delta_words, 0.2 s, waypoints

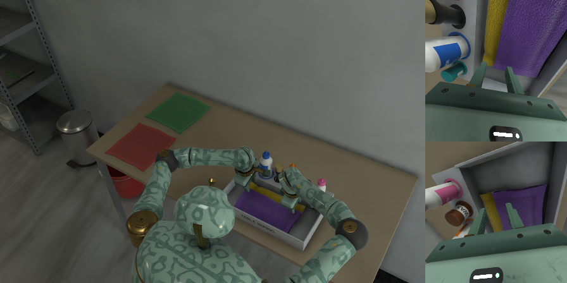R 214 1291 954, 14 97 20, -56 25 -79, 42. L 49 1294 1070, 13 97 20, -57 24 -78, 41. Base. Camera 1379, -6 70 72, 100 8 0

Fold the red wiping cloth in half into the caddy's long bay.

R left 12 up 25 near 18 tipnear 4 tipleft 3 open 5 L left 12 up 24 near 18 tipnear 4 tipleft 3 open 6 B500500500
